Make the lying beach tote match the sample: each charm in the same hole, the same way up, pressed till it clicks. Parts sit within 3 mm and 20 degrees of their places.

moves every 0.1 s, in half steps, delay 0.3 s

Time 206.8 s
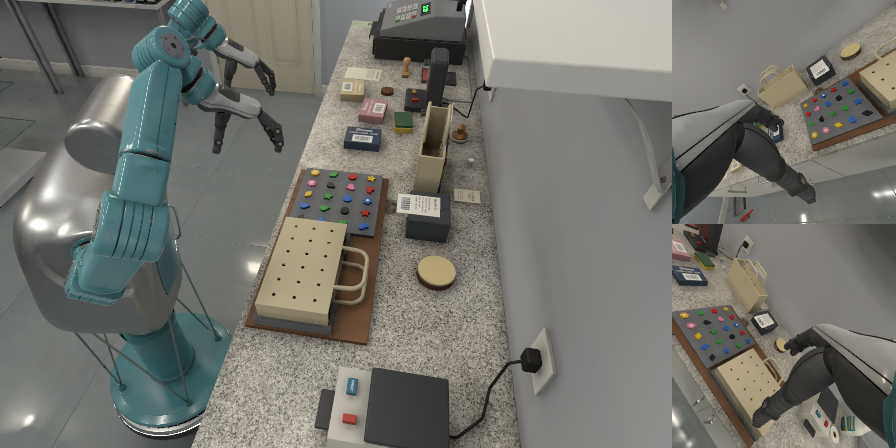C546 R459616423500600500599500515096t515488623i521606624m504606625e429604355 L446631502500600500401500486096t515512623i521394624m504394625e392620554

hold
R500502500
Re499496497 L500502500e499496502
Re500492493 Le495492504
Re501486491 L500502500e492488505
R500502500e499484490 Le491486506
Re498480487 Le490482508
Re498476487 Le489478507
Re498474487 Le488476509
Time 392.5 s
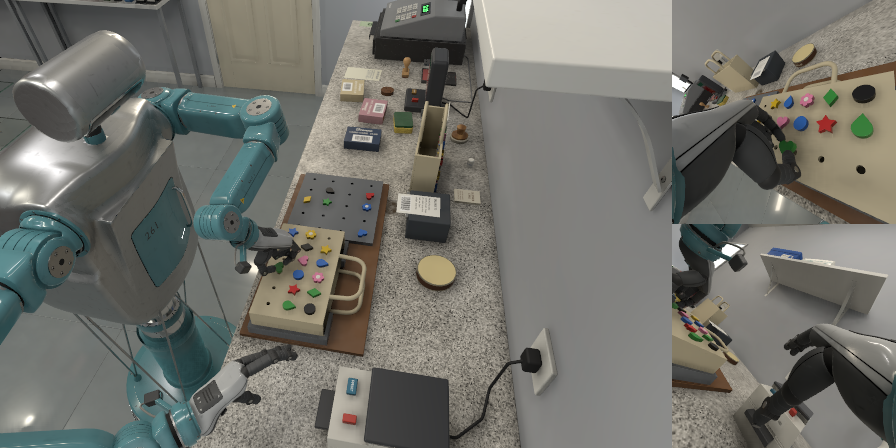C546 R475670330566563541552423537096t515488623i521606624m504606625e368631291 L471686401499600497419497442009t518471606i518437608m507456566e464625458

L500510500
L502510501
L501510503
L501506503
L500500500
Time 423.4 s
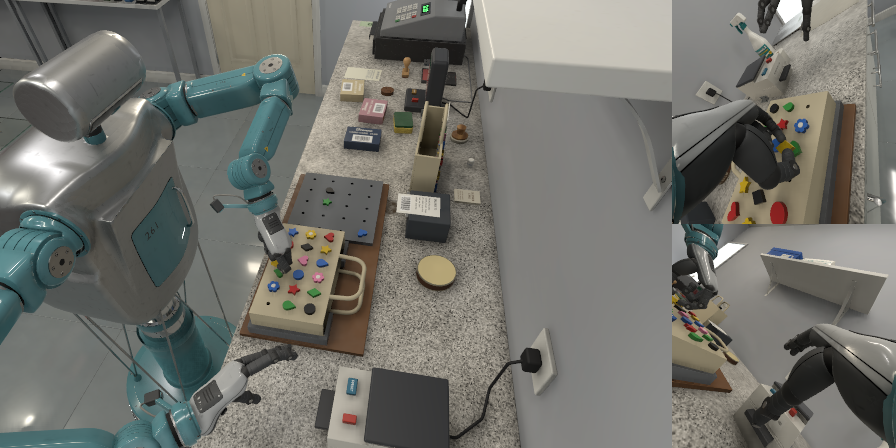C546 R475670330566563541552423537096t515488623i521606624m504606625e368631291 L469682394500600501445499583005t518469606i518440608m507456566e467618485

L494510459498512499500
hold
L502502501
hold
hold
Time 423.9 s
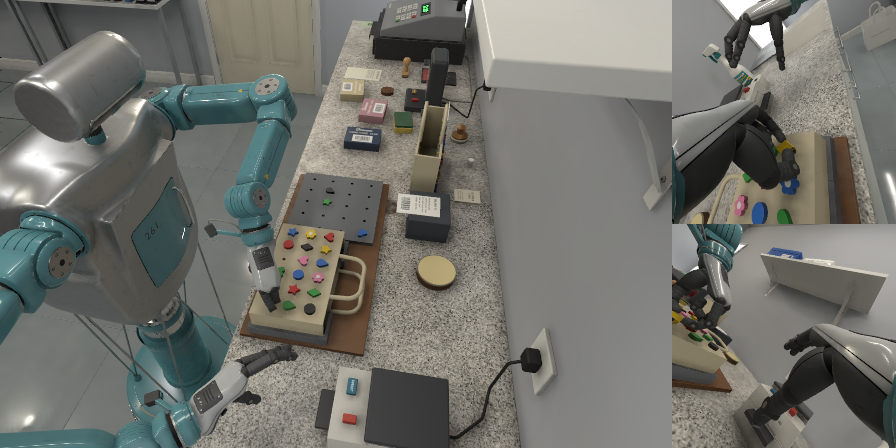C546 R475670330566563541552423537096t515488623i521606624m504606625e368631291 L467684378500600501459499591005t518469606i518440608m507456566e467621472

hold
L500500500496496502500
L500504500491488506500
L502508501491488506500
L500510500
L500510500
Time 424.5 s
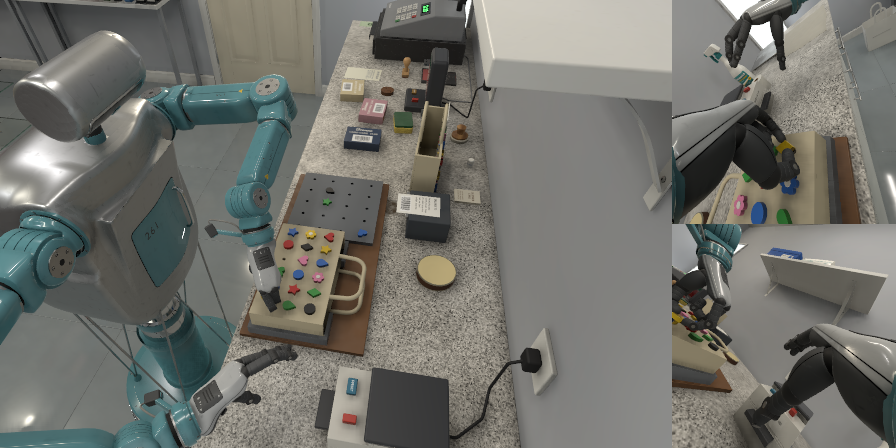C546 R475670330566563541552423537096t515488623i521606624m504606625e368631291 L467685379499600499457501590005t518469606i518440608m507456566e467622473

L500510500
L500510500
L499510502
L500508500500498500500
hold
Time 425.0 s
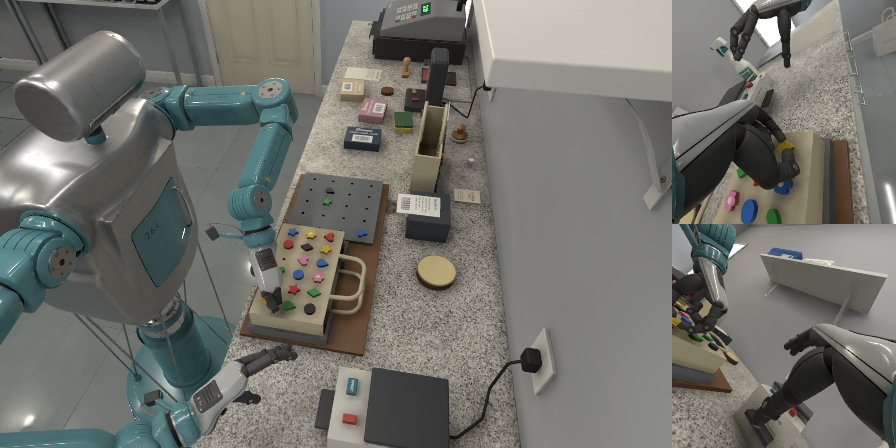C546 R475670330566563541552423537096t515488623i521606624m504606625e368631291 L467687379497600495453502588005t518469606i518440608m507456566e468624473

hold
hold
Lt499499499i500502499
Lt499500500i500501500
Lt500501500i500499500
Lt500502500i500498500
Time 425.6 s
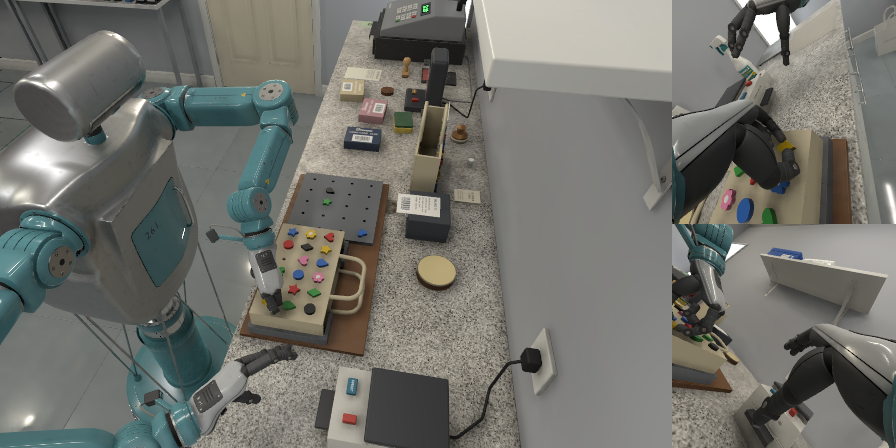C546 R475670330566563541552423537096t515488623i521606624m504606625e368631291 L467688379497600495453503588005t518469606i518439608m507456566e468625473

Lt500503500i500497500
Lt500504501i500497500
Lt500503500i500497500
Lt499500500m500500504
L500492500t500499500m500500506
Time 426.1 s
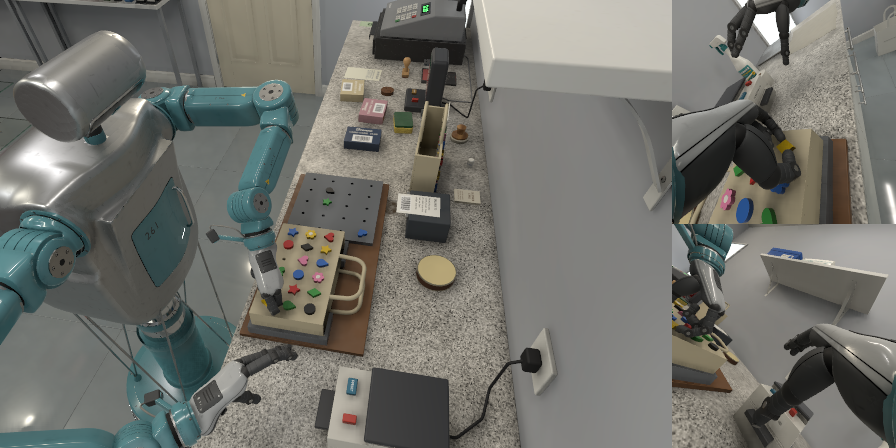C546 R475670330566563541552423537096t515488623i521606624m504606625e368631291 L467689379497600496453502588010t518472607i518437608m507456566e468625473

L500478500t500499500m499500506
L499474506505500499500m499500505
L495484516513500498500
L491494523515500498500m500500502
L489502526
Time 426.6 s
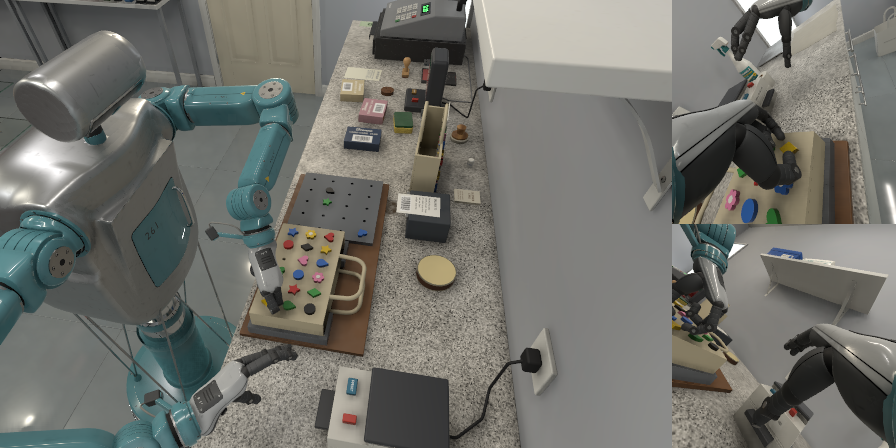C546 R475670330566563541552423537096t515488623i521606624m504606625e368631291 L467685379497600497452501588011t518472607i518435608m506457572e467622473

L492508521
L497516512
L500524504e502508501
L500530500e501512494
L500534500i499499501e501514494
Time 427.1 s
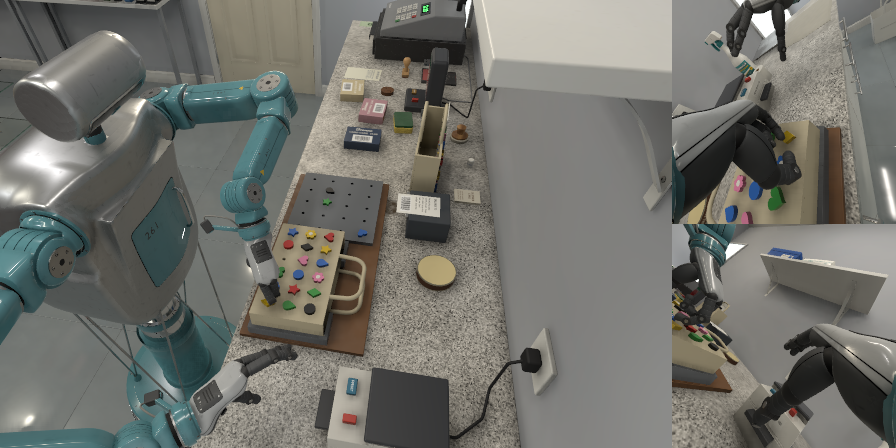C546 R475670330566563541552423537096t515488623i521606624m504606625e368631291 L465686385498600503452496588011t518472607i518435608m506457574e467621475

L498544503
L495544504i498496505
Li498494508
Li498493510
Li497492511
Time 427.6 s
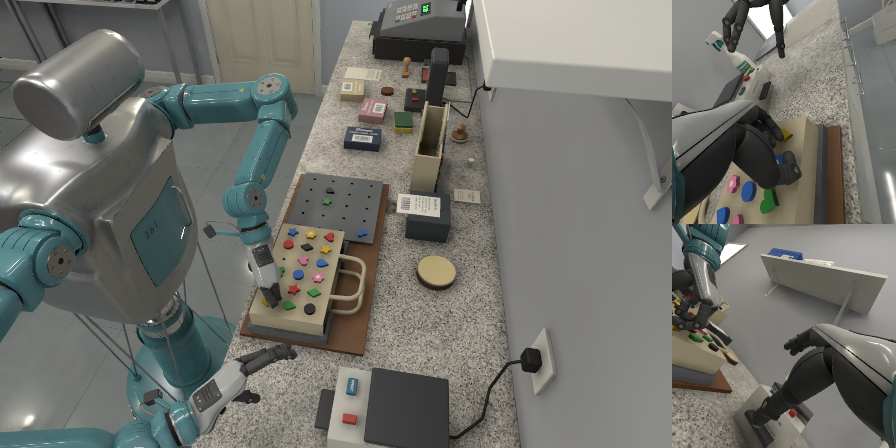C546 R475670330566563541551422537096t515488623i521606624m504606625e368631291 L466689384500600500452499588009t518472607i519439601m506457574e468622475

Li497490512
L496514507t499503500i496484512
L496472507i496482512
L504456521506506501500i496482509
L517466550503512499500i498490502
L526488581502518501500i501505496e501492587
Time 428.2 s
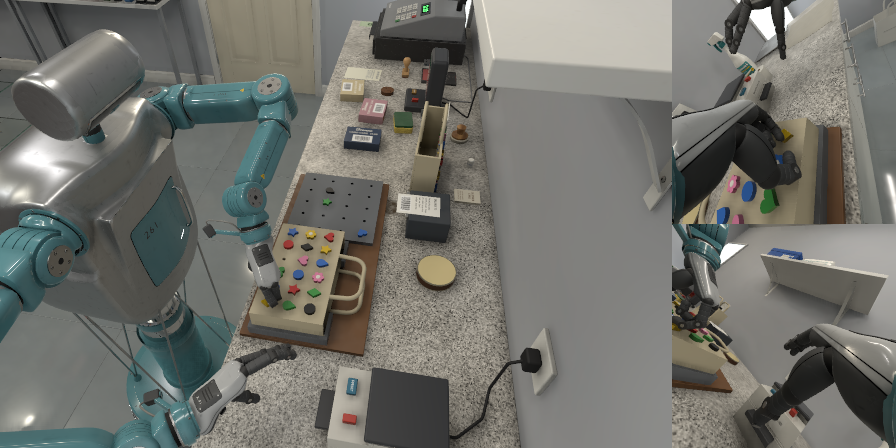C546 R475670330566563541552423537096t515488623i521606624m504606625e368631291 L465687384499600501452498588012t517473607i518435608m506457574e467620476

L531498596500522500500i502510494e496500603
L534502598500522500500i502509495e490506606
L533502600500522500500
L533502600499524502500
L533502600499524502500
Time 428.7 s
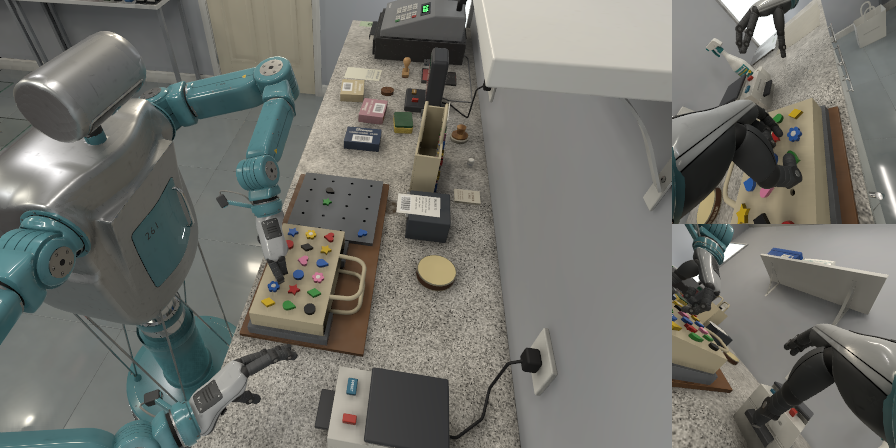C546 R475670330565563541552423537096t515488623i521606624m504606625e368631291 L471682402499600503465497594017t517475607i516428609m506457574e466619498

L535502601500524500500
L533504600501524498500e464520574
L533504600500524500500
L533502600500524500500
L535502601500524500500
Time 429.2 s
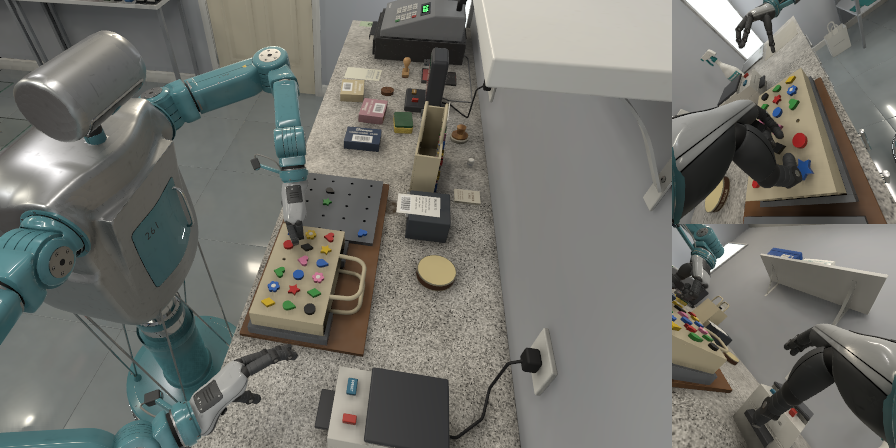C546 R475670330566563541552423537096t515488623i521606624m504606625e368631291 L480682429499600502486498599016t517475607i517431608m506457574e458625523

L535502601500524500500
L533508600500524500500
L531516599501524498500e477512526
L532528594501524498500e485512517
L531540591500522500500e492518509
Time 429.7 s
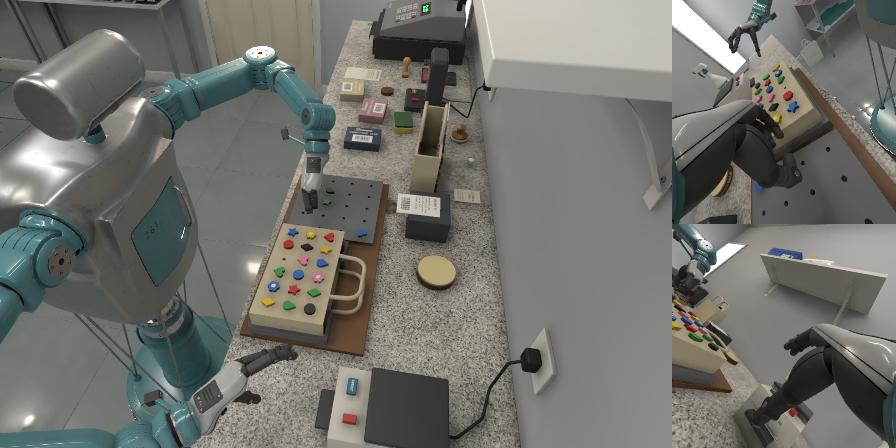C546 R475670330566563541552423537096t515488623i521606624m504606625e368631291 L488683456499600500507500600016t517475607i517431608m506457574e449632536

L530548586500522500500e499520502
L527548579501522498500
L520534559501516498500
L509516527
L501504505
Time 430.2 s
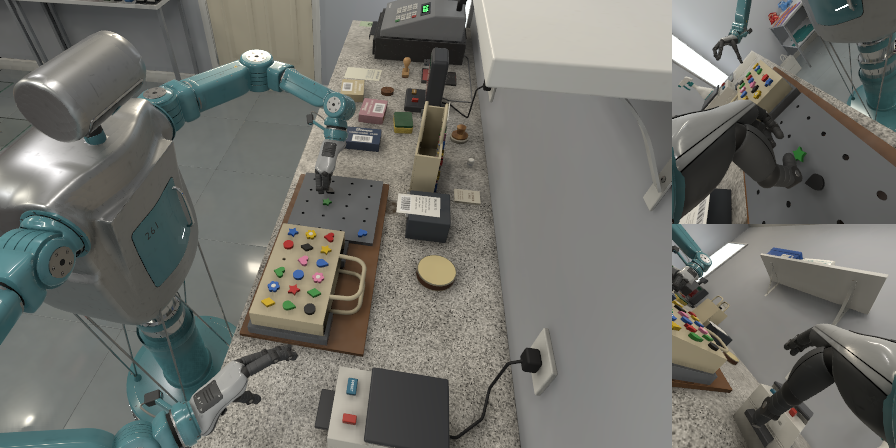C546 R475670330565563541552423537096t515488623i521606624m504606625e368631291 L497692480500600499528501596016t517475607i517431608m506457574e447637538

hold
hold
L500518500
L498536499502502501500
L498540499
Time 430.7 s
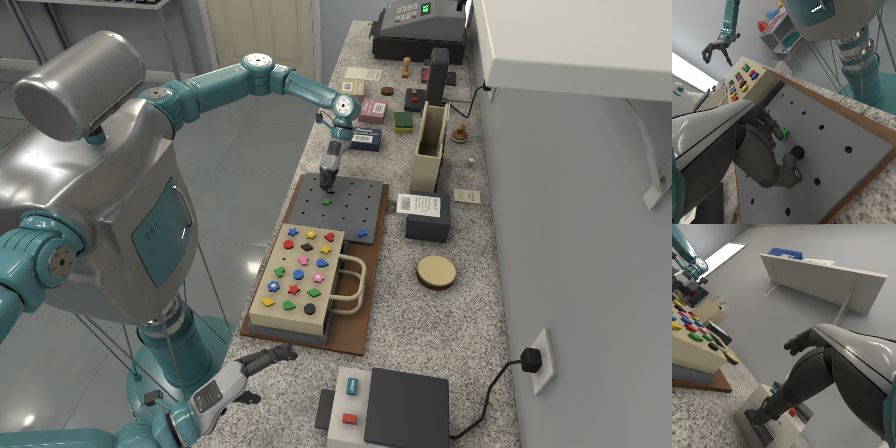C546 R475670330566563541552423537096t515488623i521606624m504606625e368631291 L498695486500600500533500595016t517475607i517431608m506457574e447637538

L498532499
hold
L500506500
hold
L500500500
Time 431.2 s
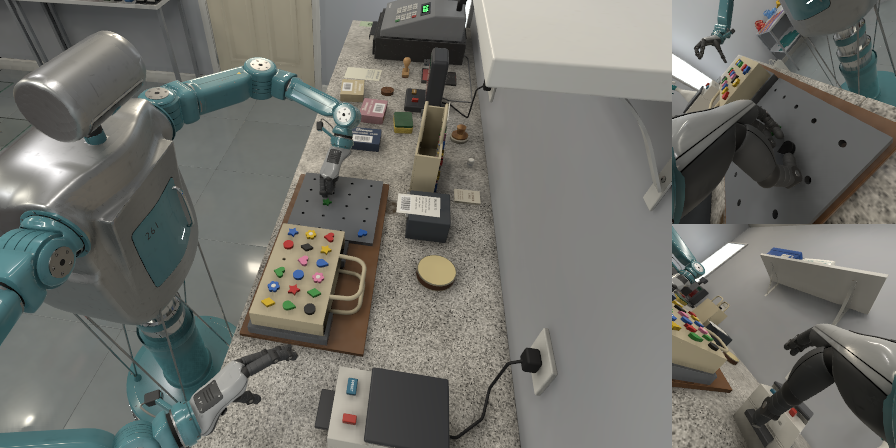C546 R475670330566563541552423537096t515488623i521606624m504606625e368631291 L498703486500600501533499594016t517475607i517431608m506457574e448641537

hold
hold
hold
hold
hold
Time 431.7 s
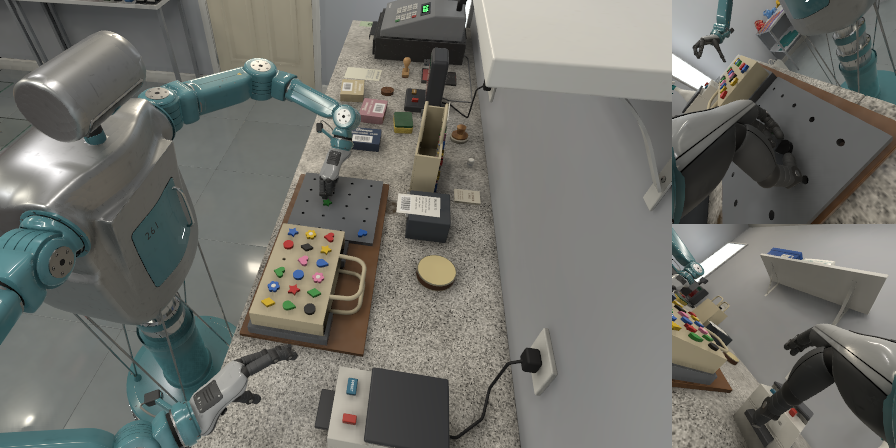C546 R475670330566563541552423537096t515488623i521606624m504606625e368631291 L498703486500600501533500594016t517475607i517431608m506457574e448641537

Lt500499500i500503500
Lt501497500i501505500
hold
Lt501497500i501505500
Lt500497500i500505500
Li500505500
Lt500501500i500501500
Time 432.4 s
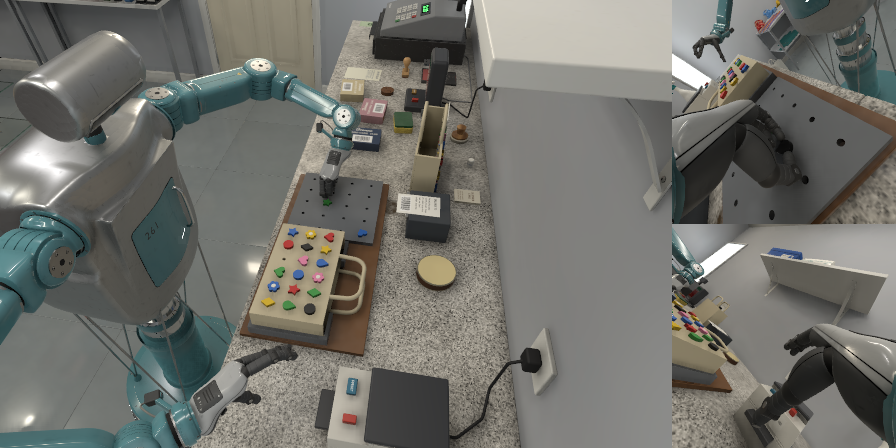C546 R475670330566563541552423537096t515488623i521606624m504606625e368631291 L498703486500600501533499594010t518472607i518436608m506457574e448641537

Lt500500498i500502498m500500499
L500496500t500498498m500500497
L500474500t500496498i500504498
L498452492500498500500m500500497
L489438465500492500500t500498499m500500497e497472505
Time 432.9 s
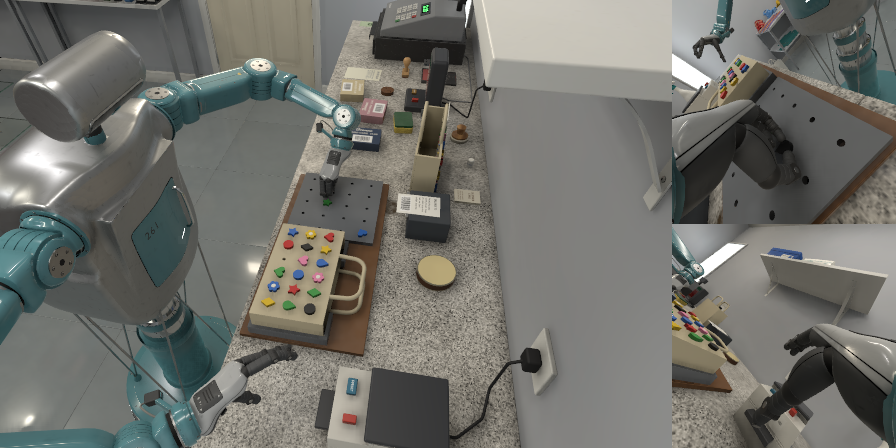C546 R475670330566563541552423537096t515488623i521606624m504606625e368631291 L498703486500600501533499594008t517471606i518439607m506457573e448640537

L479436438500488500500m500500497e498468503
L472440422500486500500t500499499m500500497
L471448417497484501500
L471458410497484501500m500500497
L468470406500484500500
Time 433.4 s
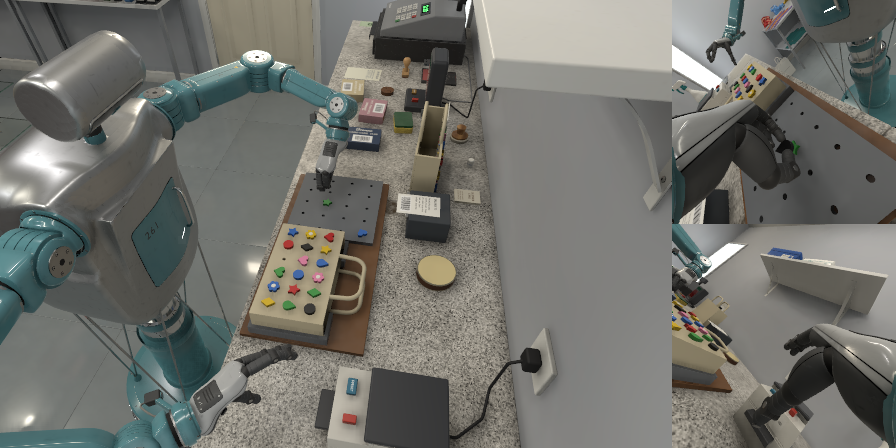C546 R475670330566563541552423537096t515488623i521606624m504606625e368631291 L494688475500600501526499597007t518470606i518438608m506457568e447634538

L468484403500484500500e524482472
L468494403498484499500e528482465
L466502402497484501500e529480459
L467504400497484501500e533484452
L467502400498482499500e535480442
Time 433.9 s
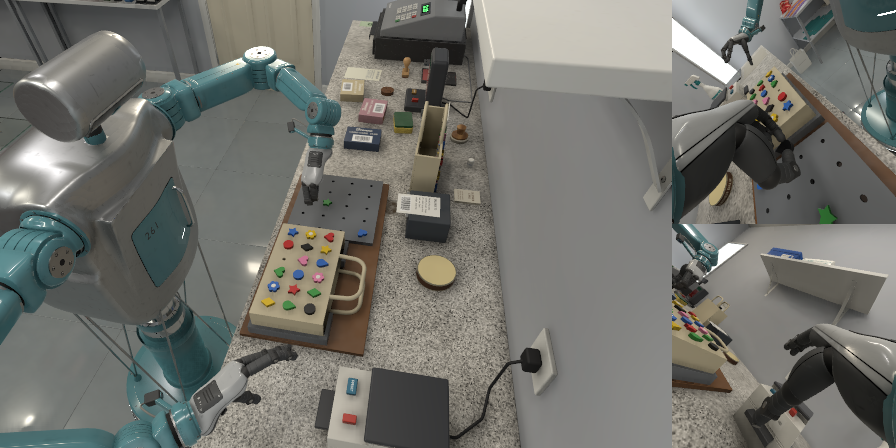C546 R475670330566563541552423537096t515488623i521606624m504606625e368631291 L486681449500600501511499599007t518470606i518438608m506457565e452630532

L466502402500482500500e535482439
L466500402497484501500e533478431
L468506406499484502500e531476423
L472510420500486500500
L476514439498490499500
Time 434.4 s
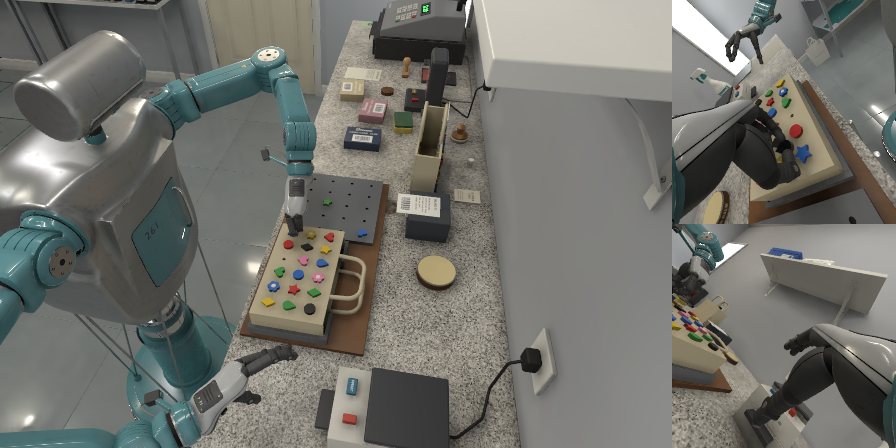C546 R475670330565563541552423537096t515488623i521606624m504606625e368631291 L477682423500600500496500600007t518470606i518438608m506457565e462624516

L486510468
hold
L502500501500498500500
hold
L500500500
